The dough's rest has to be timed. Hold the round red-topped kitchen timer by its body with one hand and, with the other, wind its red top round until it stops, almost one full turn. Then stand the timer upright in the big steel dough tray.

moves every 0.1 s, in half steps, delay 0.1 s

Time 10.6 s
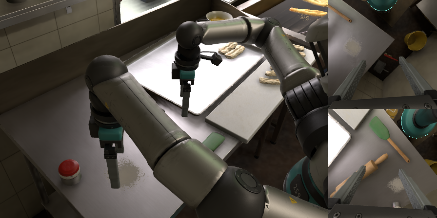C541 R516657437500600500502500400080e575611467 L476633359499600500501500400080e521586310

hold
R485506493500490500500 L500506500505494496500
R460514481500472500500 L497516501510486492500
R432522466500452500500 L493526503518478485500
R414530457500438500500e415462470 L491534506524472479500
R402534453500428500500e403476460 L491538506528466477500
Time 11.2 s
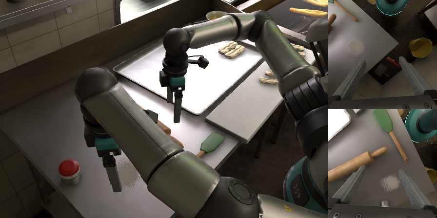C541 R506661432500600500527500404080e568605465 L476637360507599511514510401080e520589308

R399536451499422502500 L492540509529464475500
R399536451501416503500 L494542510533462473500
R400536453501412503500 L493544512534460471500
R403536455504410500500 L490544513534458471500
R407536460511408497500e412510417 L490542517534458471500
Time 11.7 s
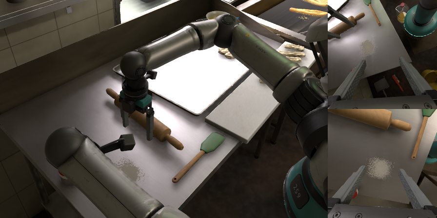C541 R479670418501600501586500449080e541601450 L473649362520588544551528419080e516602299

R414532469521408496500e421512410 L490542517534458471500
R419528475531410500500e433512410 L490540517534458471500
R427526482539414505500 L490538517533460473500
R429522485545416511500 L490536517532462475500
R433520487545418518500 L490536517532462475500e517558461
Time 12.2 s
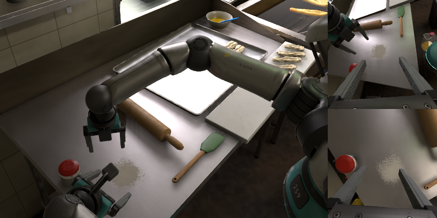C541 R458679410492597525596500529080e522605427 L470660367517563575584530455080e517619287

R437520488541420525500 L489538519532462475500
R442518488534418530500e506512520 L489538519532462475500e524572472
R446516486528416531500e518524544 L489536522532462475500e530584478
R454514484519420530500e525528555 L489536519529462475500e533582485
R464514483511426525500 L490534517528466477500e533574492
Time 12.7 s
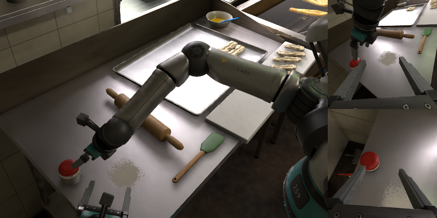C541 R442684407445578530548500588080e521609427 L467670372498536593599515496080e522638278

R474510489505440515500 L491526515523472481500e529562499
R485510493502454508500e524520538 L493522512518478485500e525550501
R491504495500470504500e517522529 L496512507512486491500e518530501
L498506503505494496500
R497500501
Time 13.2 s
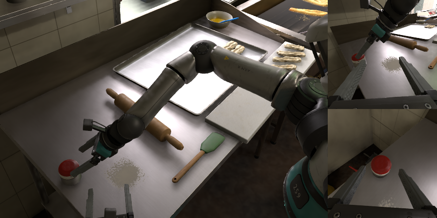C541 R437687404429571505506500600080e527614438 L465676375482521596598500518080e530653278

R497500501500500500500 L500500500
hold
hold
R491508499
R476522497
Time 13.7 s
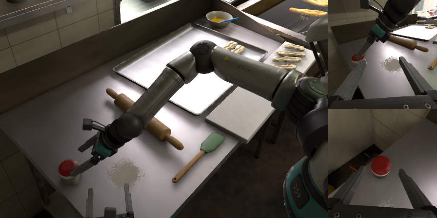C541 R436687404429571504506500600080e528614438 L465676375482521596598500518080e530653278

R467532496
R466532498500500500495
R472526500
R481518500
R490508501
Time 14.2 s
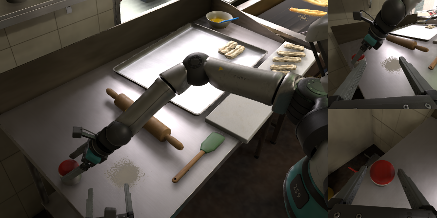C541 R429694403430571504506500600075e523620431 L465676375482521596598500518080e530653278

R497502501
hold
hold
R500500500500500500469
hold
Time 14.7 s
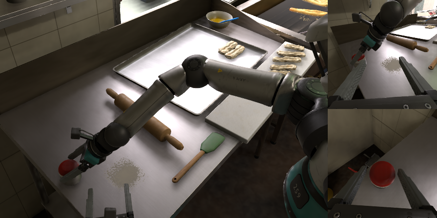C541 R428695404429571504506500600075e522620430 L465676375482521596598500518080e530653278

hold
hold
R502496501
R503476499
R508454498
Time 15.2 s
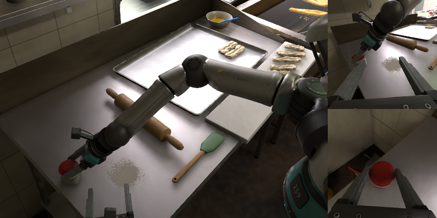C541 R428694404430571504506500600060e522620430 L465676375482521596598500518080e530653278

R522436490500498500500
R540432484500496500500
R556438478498494499500
R568452473498494499500
R573466472500494500500
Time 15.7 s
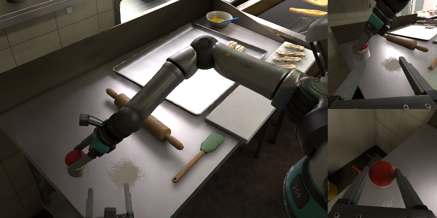C541 R438678400430571502503500600060e528611438 L465676375483521596598500518080e530653278

R576476471500496500500
R570484472500496500500
R561490476e517488515
R548494482
R536496487
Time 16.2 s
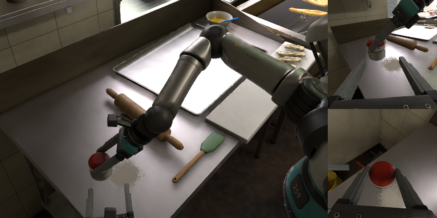C541 R457673393429571500499500600060e535607445 L465676375483521596598500518080e530653278

L500500500
R504500498
hold
hold
L496504519
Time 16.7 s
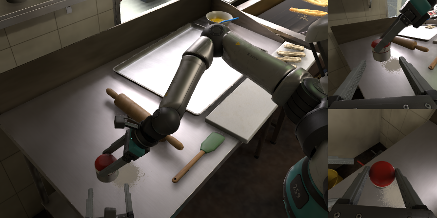C541 R460673392429571500499500600060e535606446 L465676375482521596598500518080e530653278

L492508537
L490510548
L489510549
L490510552
L490510552
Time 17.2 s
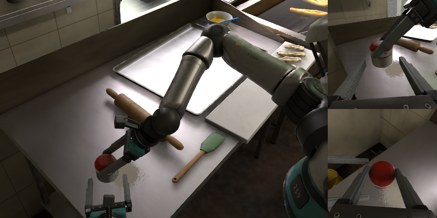C541 R460673392430571500499500600060e535606446 L463678386483521596598500518080e527654287

L491510546
L493508538500498500494
L495506527
L497504517
L498502508
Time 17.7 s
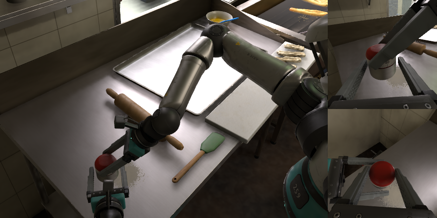C541 R460673392430571500499500600060e535606446 L461680396482521596598500518074e525655298

hold
hold
L502498501500500500470
hold
hold
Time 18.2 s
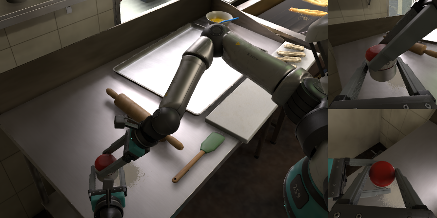C541 R460673392430571500499500600060e535606446 L461680397482521596598500519062e525655300

R500498500
hold
hold
R500500500500500500514
hold
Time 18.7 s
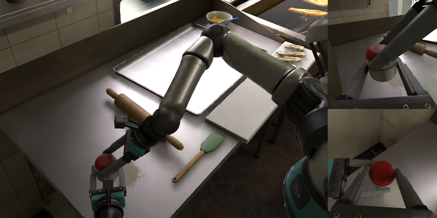C541 R460673392430571500499500600062e535606446 L461680397482521596598500519061e525655299

hold
hold
R500500500500494493506
R503498499501486479500
R503496502503480464500e498476492
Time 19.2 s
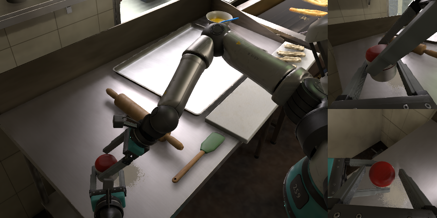C541 R460673392433574498496500600080e536606446 L461680397482521596598500519061e525655299

R504496500505476454500e488492486
R503498499509474447500e473502472 L498500499
R507502500513470440500
R508500498515468441500
R508498498514466450500
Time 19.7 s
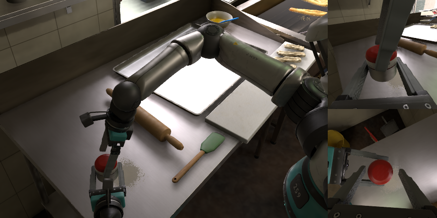C541 R461672392475597494472499596080e530603439 L460680397482521596598500519061e525654300

R505500499514468462500
R503502499511476478500e474524458
R502502497505486491500e489552491
R501502503501494498500e498562508
R499502506
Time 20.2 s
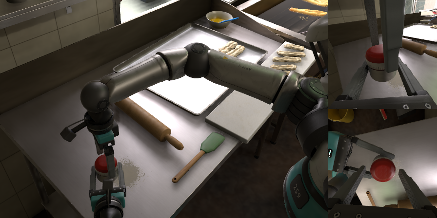C541 R462672391500600499452501588080e521609426 L461680397482521596598500519061e525655300

hold
hold
hold
R499500497500500500497
R498500496500500500464
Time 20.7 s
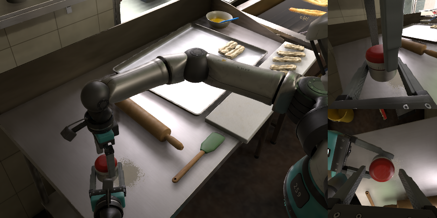C541 R462673392500600499452500588080e521614427 L461680397482521596598500518061e525654300

hold
hold
hold
hold
hold
